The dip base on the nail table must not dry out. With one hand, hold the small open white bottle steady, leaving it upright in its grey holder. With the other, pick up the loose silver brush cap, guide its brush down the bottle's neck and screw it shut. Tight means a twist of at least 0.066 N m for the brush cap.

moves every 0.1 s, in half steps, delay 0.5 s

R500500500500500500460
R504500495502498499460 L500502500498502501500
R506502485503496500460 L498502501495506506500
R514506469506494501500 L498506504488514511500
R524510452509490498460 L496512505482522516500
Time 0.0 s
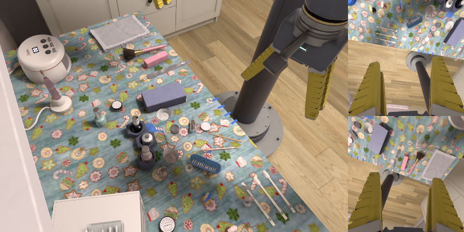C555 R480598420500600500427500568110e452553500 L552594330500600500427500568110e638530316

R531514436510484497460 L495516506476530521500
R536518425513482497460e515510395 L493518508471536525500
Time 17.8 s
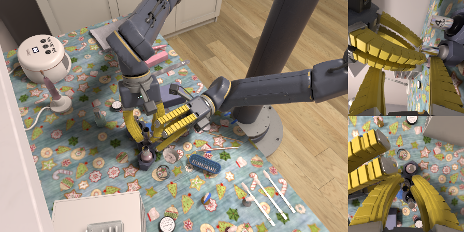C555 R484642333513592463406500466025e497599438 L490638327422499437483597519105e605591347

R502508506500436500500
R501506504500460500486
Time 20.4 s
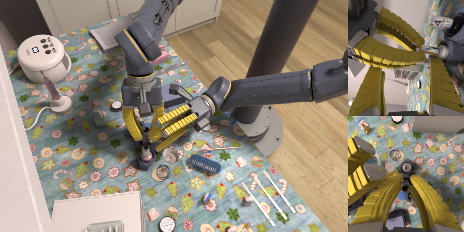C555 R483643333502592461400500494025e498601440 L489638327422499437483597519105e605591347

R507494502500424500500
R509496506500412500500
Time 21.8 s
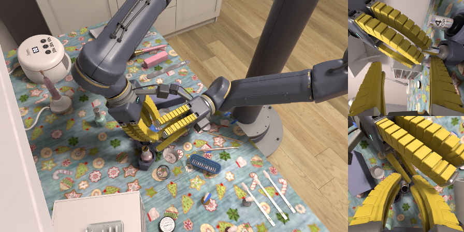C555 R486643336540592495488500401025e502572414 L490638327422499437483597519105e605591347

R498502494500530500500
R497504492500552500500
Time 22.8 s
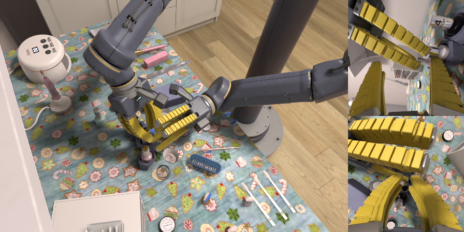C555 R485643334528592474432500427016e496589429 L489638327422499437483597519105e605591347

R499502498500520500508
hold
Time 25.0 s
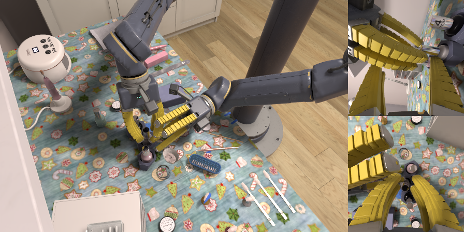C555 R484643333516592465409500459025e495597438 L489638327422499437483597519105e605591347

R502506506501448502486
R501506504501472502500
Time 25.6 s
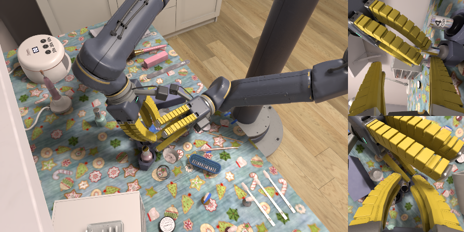C555 R486643336539592492480500402025e499577419 L489638327422499437483597519105e605591347

R499502498500504500500
R499502496500520500495
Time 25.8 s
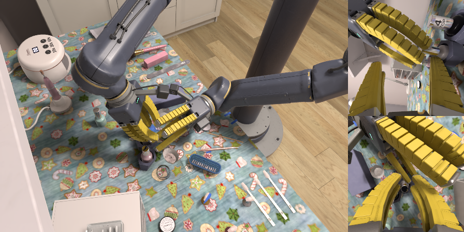C555 R486644336540592496488500401023e502571413 L489638327422499437483597519105e605591347

R497502492500540500500
R496502491498564501500
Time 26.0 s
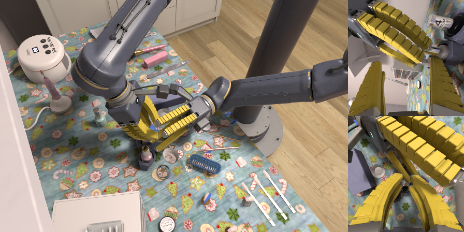C555 R486644337539592496488501401016e503570413 L489638327422499437483597519105e605591347

R494502489498584501500
R492502489499592498500
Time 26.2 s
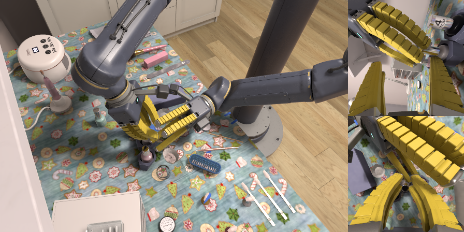C555 R486644336539592496488501401016e503570413 L489638327422499437483597519105e605591347

R492502489499594498500
R490502490499594498500
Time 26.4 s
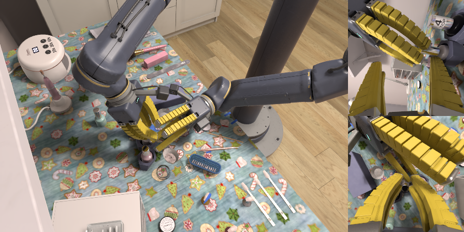C555 R486644336538592493479501402016e501574416 L489638327422499437483597519105e605591347

R490502493497590500500
R491502494499574498500
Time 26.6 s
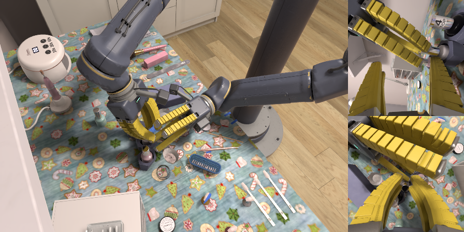C555 R486644335534592483454500411016e498582423 L489638327422499437483597519105e605591347

R492502496499554498510
R496502498499528498508
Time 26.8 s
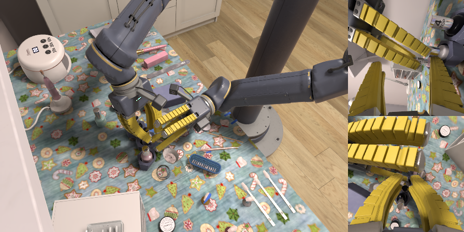C555 R485644334526592472426501433016e495590431 L489638327422499437483597519105e605591347

hold
R500502497
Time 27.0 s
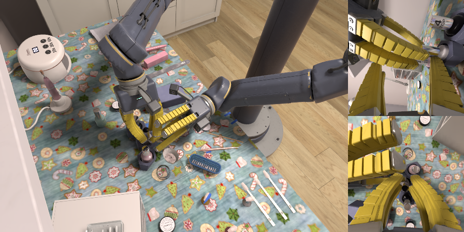C555 R483644333512592463405500469016e495597439 L489638327422499437483597519105e605591347

R500502497500500500500
hold
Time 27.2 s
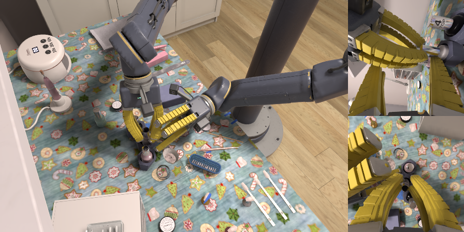C555 R483644333506592462401500487016e495598440 L489638327422499437483597519105e605591347

R500500500500496500500 L502518503
R501498502500480500500
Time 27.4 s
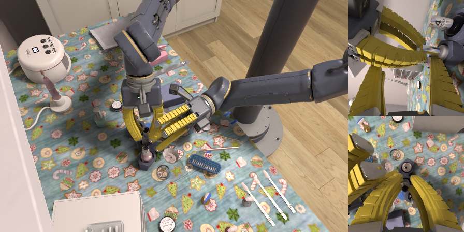C555 R482644333503592461400500494016e496600440 L489638327422498437483597519105e605591347

R503496500500460500500
R507496502500436500500
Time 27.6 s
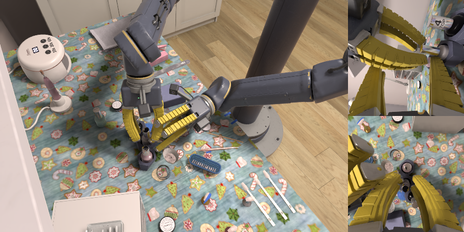C555 R483644333503592461400501494025e496600440 L489638327422499437483597519105e605591347

R511496504500418500500
R509498506500408500500
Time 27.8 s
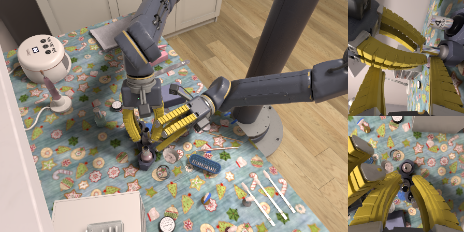C555 R483644333503592461400500494025e496600440 L489638327422499437483597519105e605591347

R508500507500406500500
R506502508500408500500
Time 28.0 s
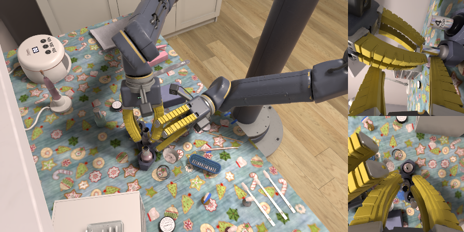C555 R483643333506592461401500484025e496599440 L489638327422498437483597519105e605591347

R506504511500412500500
R503506508501426502500
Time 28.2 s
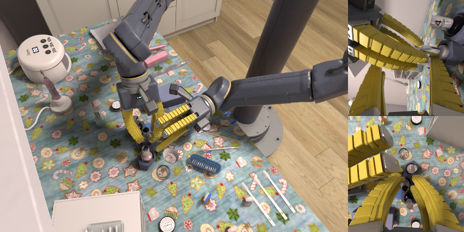C555 R484643333516592464409500459025e494597439 L490638327422498437482597519105e605591347

R502506506501446502486
R501504504501472502500
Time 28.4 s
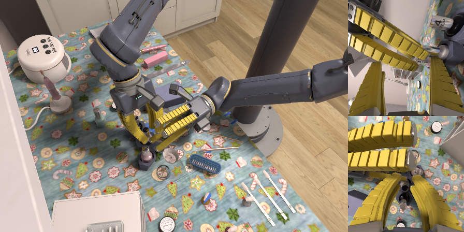C555 R485643334528592472429500430025e494592434 L490638327422498437482597519105e605591347

hold
hold
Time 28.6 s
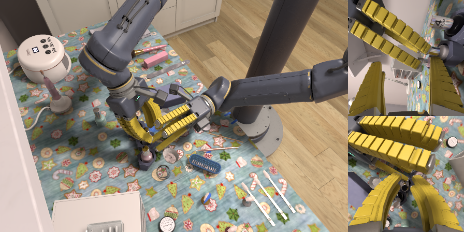C555 R486643335537592486464500407025e497581423 L490638327422498437482597519105e605591347

R499502498500500500500
hold
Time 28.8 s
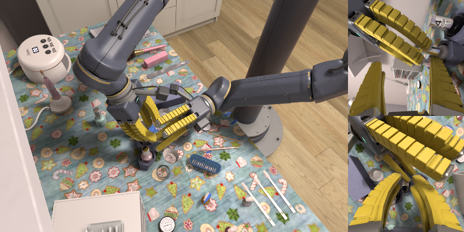C555 R486644336539592494484500401025e501573415 L490638327422498437482597519105e605591347

R499504498500502500500
R499504496500518500494
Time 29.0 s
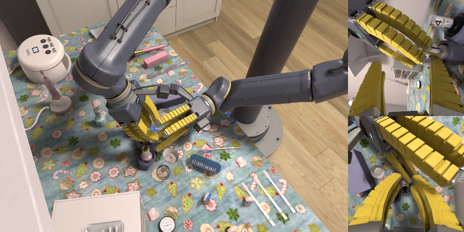C555 R486644336539592495488500401021e502572414 L490638327422498437482597519105e605591347

R497504492500540500500
R496504491499566498500
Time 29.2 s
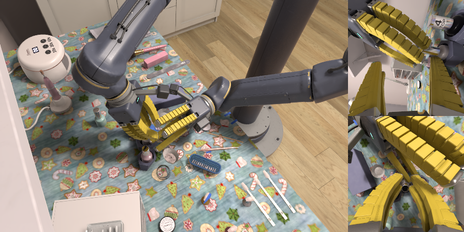C555 R486644337539592496488500401016e502571414 L490638327422498437482597519105e605591347

R494504489499584498500
R492504489499592498500
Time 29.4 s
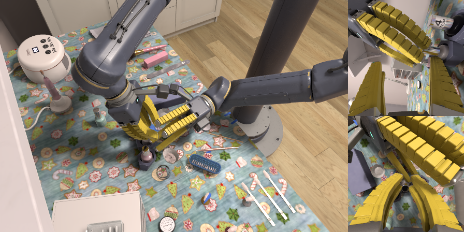C555 R486644336539592496488500401016e502571414 L490638327422498437482597519105e605591347

R490504490499594498500
R490504493499594498500
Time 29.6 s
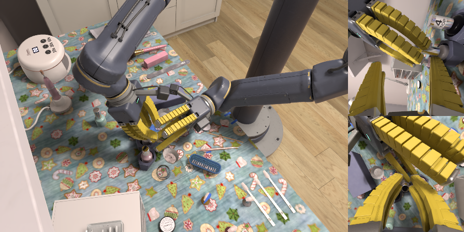C555 R486644336538592492479501402016e501574416 L490638327423498437482597519105e605591347

R488504494499592498500
R491504494499576498500
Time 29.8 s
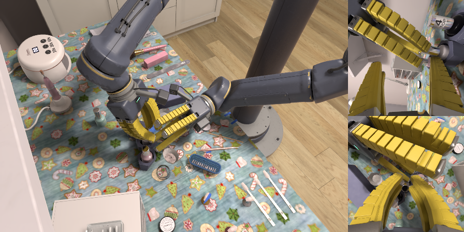C555 R486644335534592483454501411016e497582423 L490638327422498437482597519105e605591347

R492504496500554500510
R496504498500530500508
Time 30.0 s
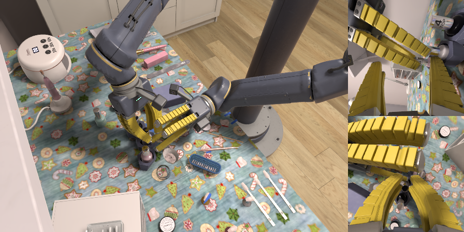C555 R485644334526592472426500432016e495589431 L490638327422498437482597519105e605591347

hold
hold
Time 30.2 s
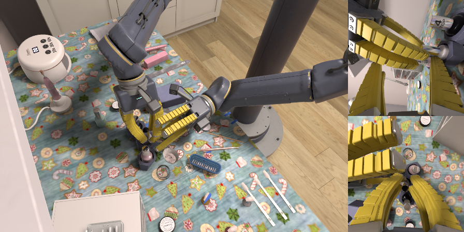C555 R484644333515592464408500461016e494595437 L490638327422498437482597519105e605591347

hold
hold
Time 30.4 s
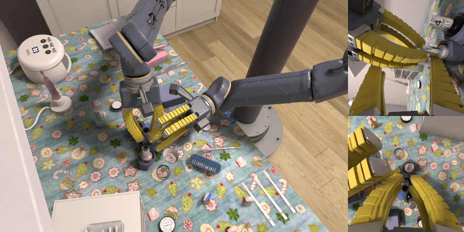C555 R483644333506592462401500486016e495598440 L490638327422498437482597519105e605591347

R500500500499498498500
R502498499499482498500
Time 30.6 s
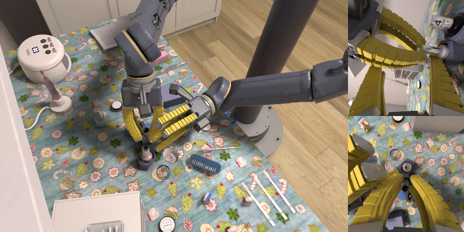C555 R482644333502592461400500494016e495599440 L490638327422498437482597519105e605591347

R503496500500460500500
R507494502500436500500
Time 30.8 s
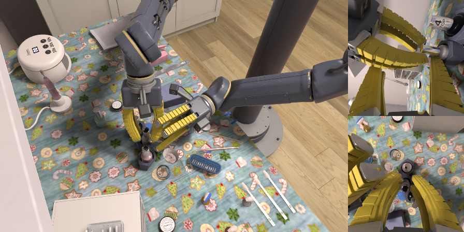C555 R482644333502592461400500494025e495599440 L490638327422498437482597519105e605591347

R508496504500416500500
R509498506500408500500
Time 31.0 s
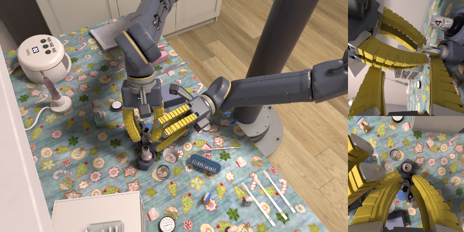C555 R483644333503592461400500494025e495599440 L490638327422498437482597519105e605591347

R510498507500408500500
R507500510500408500500
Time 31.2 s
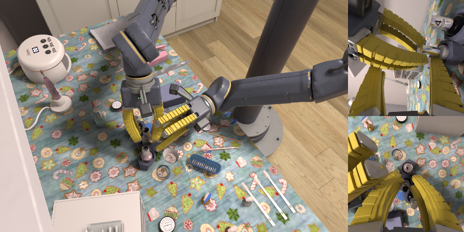C555 R483644333507592461401501484025e495599440 L490638327422498437482597519105e605591347

R504504509500410500500
R503506508500426500500
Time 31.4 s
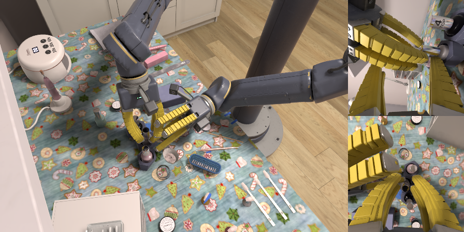C555 R484643333516592464409500459025e494596439 L490638327422498437482597519105e605591347

R502506506501448502483
R498506504501472502500
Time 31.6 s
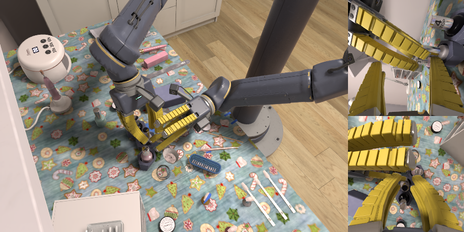C555 R485643334528592472429500430025e493591434 L490638327422498437482597519105e605591347

hold
hold
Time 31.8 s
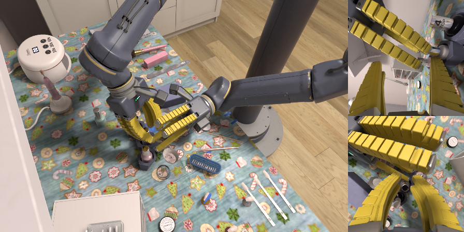C555 R486643335536592483456500410025e495585428 L490638327422498437482597519105e605591347

hold
hold
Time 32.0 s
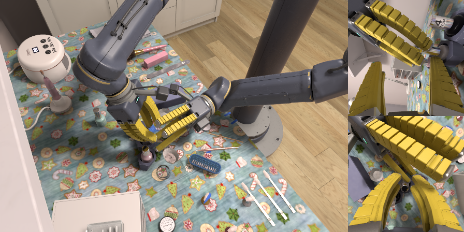C555 R486644336539592494484500401025e501573415 L490638327422498437482597519105e605591347

R499502498500504500500
R499504496500520500500
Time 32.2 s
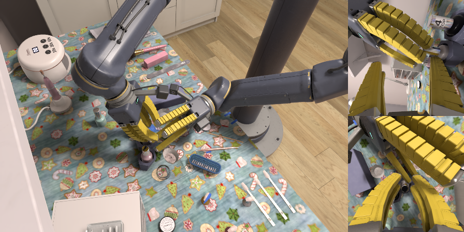C555 R486644336540592496488500401024e502570413 L490638327422498437482597519105e605591347

R498506494500540500500
R496508491498564501500
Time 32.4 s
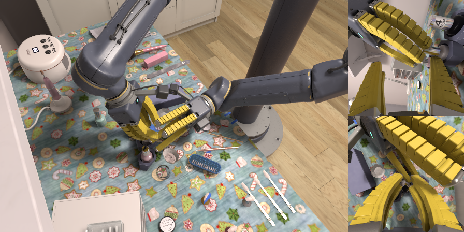C555 R486644336539592496488500401016e503570413 L490638327422498437482597519105e605591347

R494510489498584501500
R493510490499592498500
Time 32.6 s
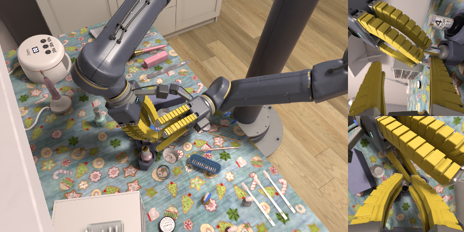C555 R486644336539592496488501401015e503570413 L490638327423498437482597519105e605591347

R491512492499594498500
R490512493499594498500
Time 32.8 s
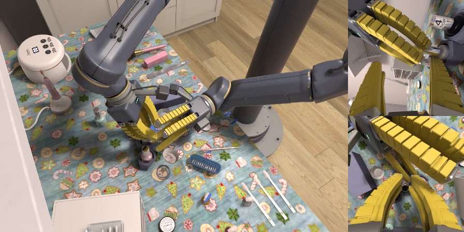C555 R486644336538592491474501403015e499577419 L490638327423498437482597519105e605591347

R490512493499592498500
R491512494499576498500
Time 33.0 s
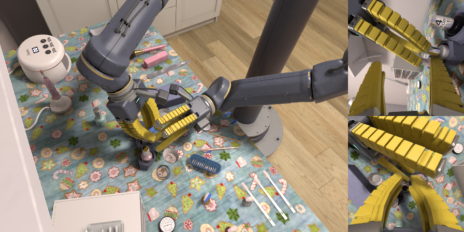C555 R485644335532592480446500416015e495586428 L490638327422498437482597519105e605591347

R493512498499556498500
R494512499499532498500 L502520509
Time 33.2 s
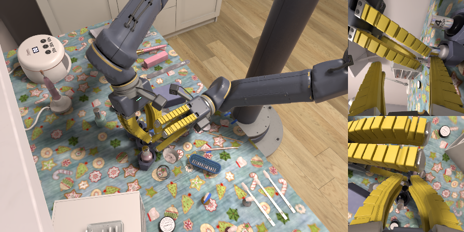C555 R485644334526592472426500432015e494589432 L490638327422498437482597519105e605591347

R497512500499514498500
hold
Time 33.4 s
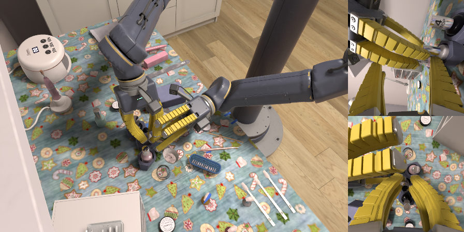C555 R484644333515592464408500461015e493594437 L490638327422498437482597519105e605591347

hold
R499508498499502498510
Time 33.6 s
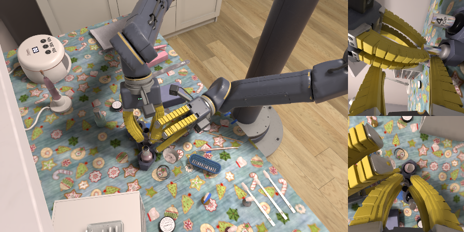C555 R483644333505592462401499484015e494597440 L490638326423498437482597518104e605591347

R499504498499502498511
hold
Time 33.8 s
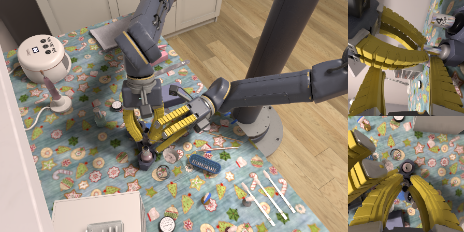C555 R483644333502592461400499493015e495598440 L489638326423497436482597518104e605591347

hold
hold
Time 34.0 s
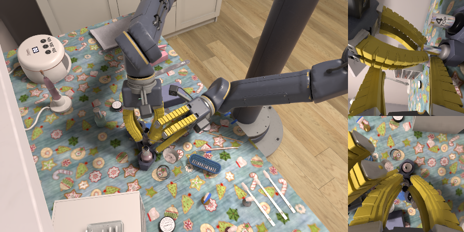C555 R483644333502592461400499493015e495599440 L489638326423497436482597518104e605591347

R498500501
R498496501
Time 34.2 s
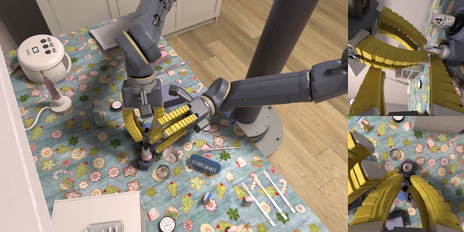C555 R483644333502592461400500493015e495598440 L489638326423497436482597518104e604591347

R498490501
R500478503 L502516506
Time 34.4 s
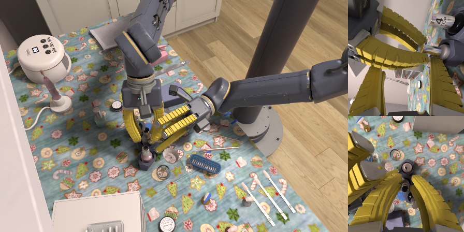C555 R483645333503592461400500493027e495599440 L489638326423497436482597518105e605591347

R500468503500500500517 L501512504
R499452506 L498504501
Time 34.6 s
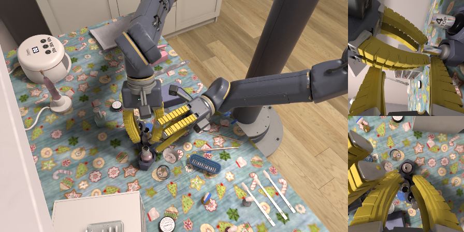C555 R483645333502592461400500494027e495599440 L489638326423497436482597518105e605591347

R498440511 L498494497
R498428514 L498486494
